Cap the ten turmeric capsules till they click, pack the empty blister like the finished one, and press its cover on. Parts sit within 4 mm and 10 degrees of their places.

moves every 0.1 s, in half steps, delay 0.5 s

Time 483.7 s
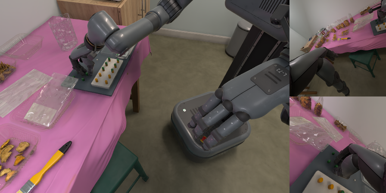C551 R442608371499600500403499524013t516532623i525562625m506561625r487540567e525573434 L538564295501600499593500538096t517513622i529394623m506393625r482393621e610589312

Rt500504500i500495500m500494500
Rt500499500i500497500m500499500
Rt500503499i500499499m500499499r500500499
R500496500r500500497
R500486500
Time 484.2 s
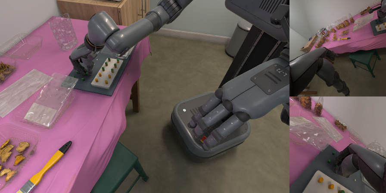C551 R442608371499600500403499524004t517536624i524556625m506557625r487540567e525573434 L538564295501600499593500538096t517513622i529394623m506393625r482393621e610589312

R506474498r500500497
R515466497r500501498
R536466492
R565474484e514516510
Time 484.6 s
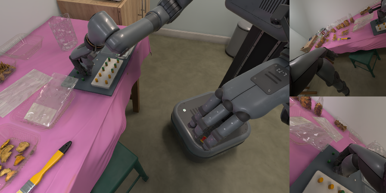C551 R442607371499600500403499524003t517536623i524554624m506556625r487540566e525573434 L538564295501600499593500538096t517513622i529394623m506393625r482393621e610589312

R584486480
R585496482
R571502482
R548508488
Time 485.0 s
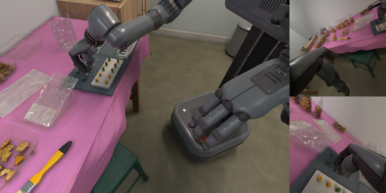C551 R445601370499600500403499524002t517537623i524555624m506556625r487541563e525574434 L538564295501600499593500538096t517513622i529394623m506393625r482393621e610589312

R527510493
hold
R502504499
hold
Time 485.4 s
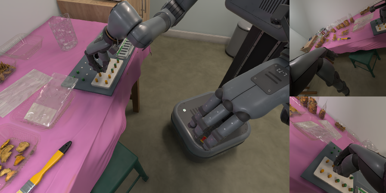C551 R462599366499600500403499524002t517537623i524555624m506556625r487541563e531579435 L538564295501600499593500538096t517513622i529394623m506393625r482393621e610590312

hold
hold
R501506502499500498500
R501512502496500498500
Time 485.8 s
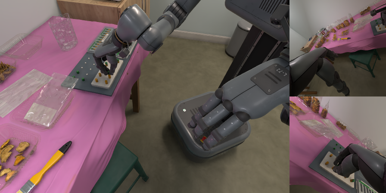C551 R466601365499600500403499524002t517537623i524555624m506556625r487541563e532580435 L538564295501600499593500538096t517513622i529394623m506393625r482393621e610590312

R500512500
R500510500t500502500
R500508500t500501500
R500506500t500499500i500501500m500501500
Rt500499500i500502500m500502500
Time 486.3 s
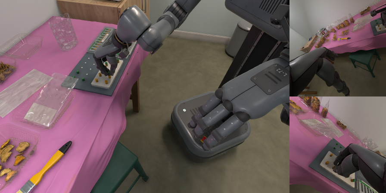C551 R466602365500600499403500524002t517537623i524555624m506556625r487541563e533581436 L538564294501600499593500538096t517513622i529394623m506393625r482393621e610590312

R500498500t500498500i500503500m500503500
Rt500497500i500503500m500503500
R500494500t500497500i500504500m500504500
R500486500i500504500r500500502
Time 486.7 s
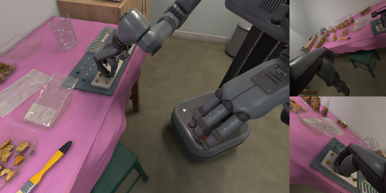C551 R466604365500600498403501524003t517536624i524555624m506557625r487541563e533581436 L538564294501600499593500538096t517513622i529394623m506393625r482393621e610590312

R498478501r500499503
R492478503r500499503
R477484506r500500502
R450490513501500502500
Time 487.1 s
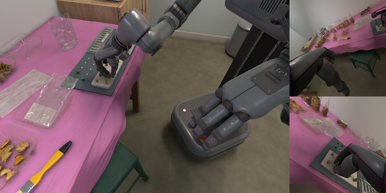C551 R466604365500600498403500524010t517533624i525559624m506560625r487541563e533581436 L538564295501600499593500538096t517513622i529394623m506393625r482393621e610590312

R425494518r500500501
R414498521
R412500520e462464498
R414502521501500502500
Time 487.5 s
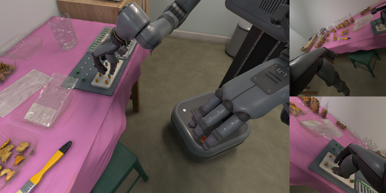C551 R464599366500600498403500524013t517533624i525561624m506562625r487540566e532580435 L538564294501600499593500538096t517513622i529394623m506393625r482393621e610590312

R419506520
R438518516
R461526510
R482522505
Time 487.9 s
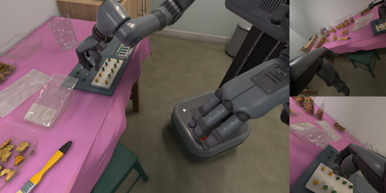C551 R446599370500600499403500524013t517532624i525561624m506562625r487540567e525574434 L538564295501600499593500538096t517513622i529394623m506393625r482393621e610590312

R496512501
R500506500
hold
hold
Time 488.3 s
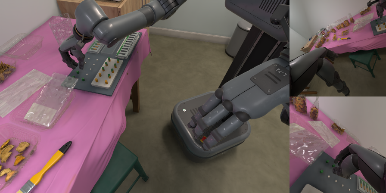C551 R433602374500600500403500524013t517532624i525561624m506562625r487540567e520568432 L538565295501600499593500538096t517513622i529394623m506393625r482393621e610590312

hold
R500510500
R500518500
R500518500
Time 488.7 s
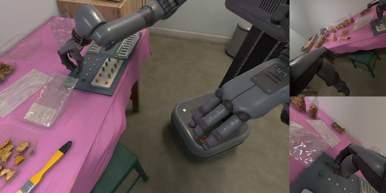C551 R432604374499600500403499524013t517532624i525561624m506562625r487540567e520568432 L538564294501600499593500538096t517513622i529394623m506393625r482393621e610590312

R498514501
hold
R500502500
Rt500503500i500498500m500497500
Rt500505500i500496500m500495500
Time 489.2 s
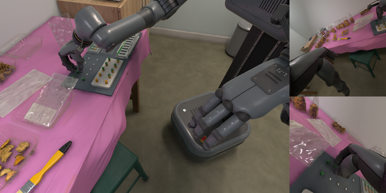C551 R432606374499600500403499524013t517532624i525561624m506562625r487540567e521569432 L538564295501600499593500538096t517513622i529394623m506393625r482393621e610590312

Rt500505500m500494500
Rt500506500i500496500m500494500
Rt500506499i500496500m500494499
Rt500507499i500496500
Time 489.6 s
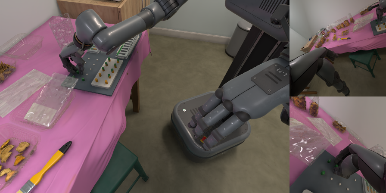C551 R432608374499600500403499524013t517532624i525561624m506562625r487540567e521569432 L538564295501600499593500538096t517513622i529394623m506393625r482393621e610590312

Rt500503499i500498500m500499499
Rt501506498i500499499m500498499r500500499
R498500501r500500498
R500492500r500500497
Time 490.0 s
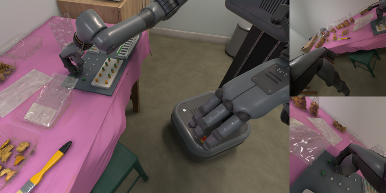C551 R432608374499600500403499524004t516536624i524557625m506556625r487540567e521569432 L538564294501600499593500538096t517513622i529394623m506393625r482393621e610590312

R502480499
R510468498
R524462496t500504499r500501498
R550468487
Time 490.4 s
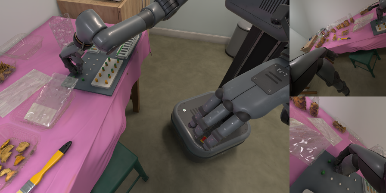C551 R432608374499600500403499524002t516537624i524556625m506555625r487540566e521569432 L538564294501600499593500538096t517513622i529394623m506393625r482393621e610590312

R575480482502500499500
R587492478e526530513
R583500479
R563508485
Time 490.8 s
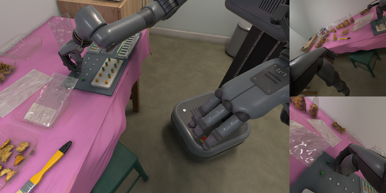C551 R433603373499600500403499524002t517538624i524557624m506555625r487540564e521569433 L538565294501600499593500538096t517513622i529394623m506393625r482393621e610590312

R539510490
R518508495
R504506499
hold
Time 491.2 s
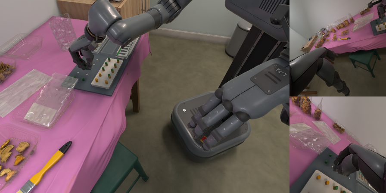C551 R449599370499600500403499524002t517538624i524557624m506555625r487541562e526575435 L538564294501600499593500538096t517513622i529394623m506393625r482393621e610590312

hold
hold
R500504500
R502510499
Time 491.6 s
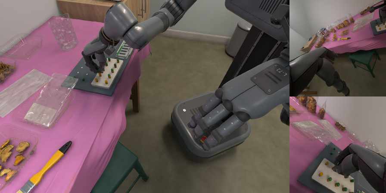C551 R456600368499600500403499524002t517538624i524557624m506555625r487541562e528577435 L538564294501600499593500538096t517513622i529394623m506393625r482393621e610590312

R503514500499500498500
R501512502t499503499
R500508500498500501500t500501500i500499500m500499500
R500506500t500499500i500501500m500501500
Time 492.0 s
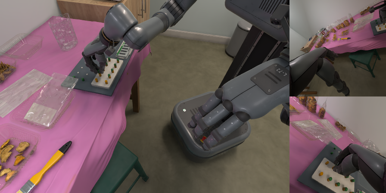C551 R456601368499600500403499524002t517538624i524557624m506555625r487541562e529577435 L538564294501600499593500538096t517513622i529394623m506393625r482393621e610590312

R500502500t500499500i500502500m500501500
R500498500t500498500i500503500m500502500
Rt500498500i500503500m500503500
R500494500t500496500i500504500m500506500r500500501
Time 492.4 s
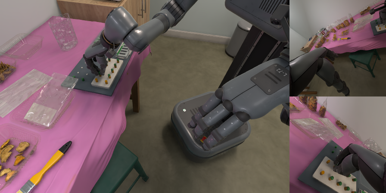C551 R456604368500600499403500524002t516537624i524557624m506555625r487541562e529578436 L538564295501600499593500538096t517513622i529394623m506393625r482393621e610590312

R500486500i500502500r500499503
R497478500m500503499
R489478498r500500503
R477484494r500500502
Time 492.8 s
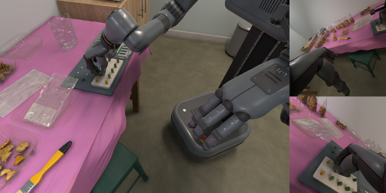C551 R456604368499600499403499524007t516535624i525559624m506557625r487541562e529578436 L538564295501600499593500538096t517513622i529394623m506393625r482393621e610590312

R449494487
R425502479
R433514481
R455524488501500502500
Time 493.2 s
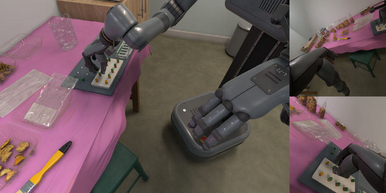C551 R455600368499600499403499524013t516532624i525561624m506562624r487540565e528577435 L538564295501600499593500538096t517513622i529394623m506393625r482393621e610590312

R479522495
R494512499
R500506500
hold
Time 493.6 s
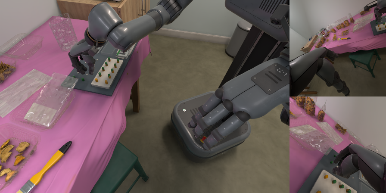C551 R442601364500600500403500524013t516532624i525561624m506562624r487540566e523570428 L538565294501600499593500538096t517513622i529394623m506393625r482393621e610590312

hold
hold
R500510500
R500518500
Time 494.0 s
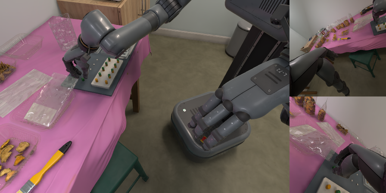C551 R440604364499600500403499524013t516532624i525561624m506562624r487540566e522569427 L538564295501600499593500538096t517513622i529394623m506393625r482393621e610590312

R500520500
R500514500
hold
R500502500
Rt500504499i500498500m500498500
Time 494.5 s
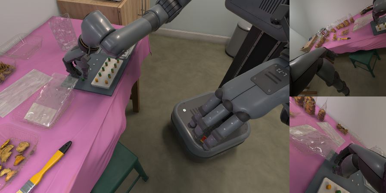C551 R440605364499600500403499524013t516532624i525561624m506562624r487540566e523570427 L538564295501600499593500538096t517513622i529394623m506393625r482393621e610590312

Rt500507499i500496500m500496500
Ri500495500m500496500
Rt500504500i500495500m500496500
Rt500503500i500495500m500495500
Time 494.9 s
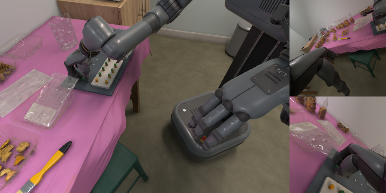C551 R440608363499600500403499524013t516532624i525561624m506562624r487540566e523570427 L538564295501600499593500538096t517513622i529394623m506393625r482393621e610590312

Rt500499500i500499500m500498500
Rt501503499i500499499m500500499r500500499
Rt501503499r500500498
R500498500t501505499i500498500m500499500r500500497
R500490500m500498500
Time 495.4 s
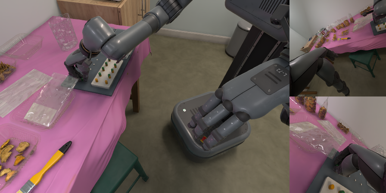C551 R440608363499600500403499524003t516537624i524557625m506558625r487540566e523570426 L538564295501600499593500538096t517513622i529394623m506393625r482393621e610590312

R502478499
R510468498
R524464496e499500508
R551470489e508512511
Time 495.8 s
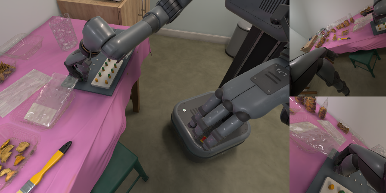C551 R440608363499600500403499524003t517537623i524556624m506557624r487540565e523570426 L538564295501600499593500538096t517513622i529394623m506393625r482393621e610590312

R576480483
R586492479t500503499i500497499r500501499
R581500480e520522508
R562506484e505508514
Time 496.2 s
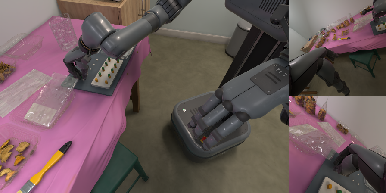C551 R441603363499600500403499524002t517538624i524556625m506557625r487540563e523570427 L538564294501600499593500538096t517513622i529394623m506393625r482393621e610590312

R537508494
R518508497
R506506498
hold
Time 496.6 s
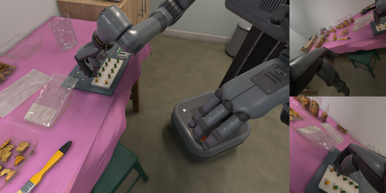C551 R457599359499600500403499524002t517538624i524556625m506557625r487541563e527575429 L538564295501600499593500538096t517513622i529394623m506393625r482393621e610590312

hold
hold
hold
hold
